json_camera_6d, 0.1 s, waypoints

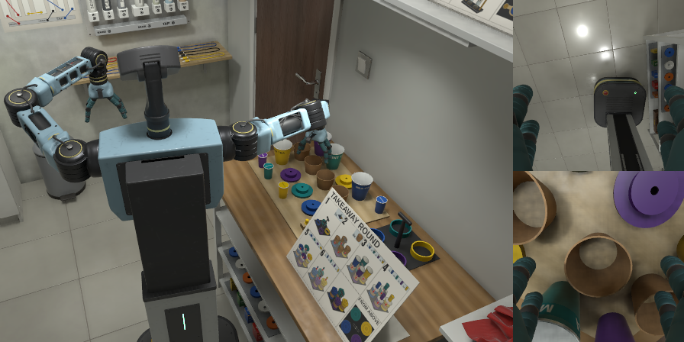R 241 -71 1925, -2 80 60, -87 -32 39, 110, tips 19 -63 131, 19 63 131, -19 63 131, -19 -63 131. L -554 -207 1697, -2 79 61, 97 -13 20, 112, tips 19 66 131, 19 -66 131, -19 -66 131, -19 66 131. Base. Camera 1207, 2 -79 -61
{"right": {"position": [0.241, -0.071, 1.925], "rotation": [-0.500, 0.513, -0.697, -0.866, -0.317, 0.387], "gripper": 0.110, "thumb": [0.019, -0.063, 0.131], "index": [0.019, 0.063, 0.131], "middle": [-0.019, 0.063, 0.131], "ring": [-0.019, -0.063, 0.131]}, "left": {"position": [-0.554, -0.207, 1.697], "rotation": [-0.233, -0.594, 0.770, 0.972, -0.127, 0.196], "gripper": 0.112, "thumb": [0.019, 0.066, 0.131], "index": [0.019, -0.066, 0.131], "middle": [-0.019, -0.066, 0.131], "ring": [-0.019, 0.066, 0.131]}, "base": [0.000, 0.000, 0.000]}

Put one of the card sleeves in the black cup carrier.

{"right": {"position": [0.241, -0.069, 1.927], "rotation": [-0.486, 0.528, -0.697, -0.874, -0.309, 0.375], "gripper": 0.109, "thumb": [0.019, -0.063, 0.131], "index": [0.019, 0.063, 0.131], "middle": [-0.019, 0.063, 0.131], "ring": [-0.019, -0.063, 0.131]}, "left": {"position": [-0.554, -0.207, 1.696], "rotation": [-0.233, -0.594, 0.770, 0.972, -0.128, 0.195], "gripper": 0.112, "thumb": [0.019, 0.066, 0.131], "index": [0.019, -0.066, 0.131], "middle": [-0.019, -0.066, 0.131], "ring": [-0.019, 0.066, 0.131]}, "base": [0.000, 0.000, 0.001]}
